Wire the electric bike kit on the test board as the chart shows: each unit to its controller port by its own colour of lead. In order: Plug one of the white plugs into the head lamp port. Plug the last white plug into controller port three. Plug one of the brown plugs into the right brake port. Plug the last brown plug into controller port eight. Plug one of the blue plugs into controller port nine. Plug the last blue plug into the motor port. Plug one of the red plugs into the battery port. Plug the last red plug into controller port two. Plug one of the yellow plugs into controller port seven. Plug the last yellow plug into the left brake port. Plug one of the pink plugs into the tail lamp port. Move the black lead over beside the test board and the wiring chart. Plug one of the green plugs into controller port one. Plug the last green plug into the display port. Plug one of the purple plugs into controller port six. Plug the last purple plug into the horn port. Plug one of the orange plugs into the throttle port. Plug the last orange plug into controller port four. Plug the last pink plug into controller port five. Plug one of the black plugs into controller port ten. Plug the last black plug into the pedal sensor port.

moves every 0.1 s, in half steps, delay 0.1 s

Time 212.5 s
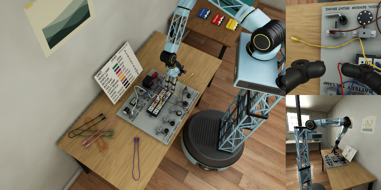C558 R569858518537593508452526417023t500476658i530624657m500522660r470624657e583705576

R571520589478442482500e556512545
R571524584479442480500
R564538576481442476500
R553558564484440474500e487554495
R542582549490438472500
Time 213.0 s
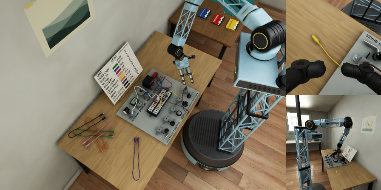C558 R590865541547587510506508400023t500476658i530624657m500522660r470624657e596709587

R532598537492438471500
R525602529497440471500e437608447
R521596525498444474500e444604444
R518576518501456480500e452582445
R511554513502468488500e461558453
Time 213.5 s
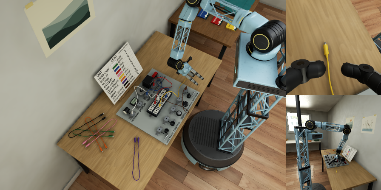C558 R599889552558575532557490419023t500476658i530624657m500522660r470624657e584734577

R506530505503480495500e476532469
Re492514489
R501500498500498500500
R498500499500500500500
hold
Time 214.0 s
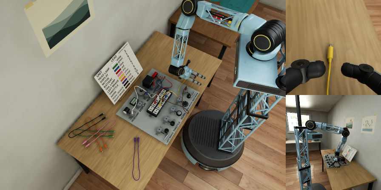C558 R601896554557571541569487429023t500476658i530624657m500522660r470624657e579742571

hold
hold
R511512510
R520524517
R526536523
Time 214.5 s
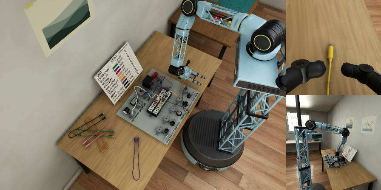C558 R602897555557571542569487428023t500476658i530624657m500522660r470624657e579743571

R527540526
R520538517e515528506
R507530508499498502500e511526501
R503524504
R500518500
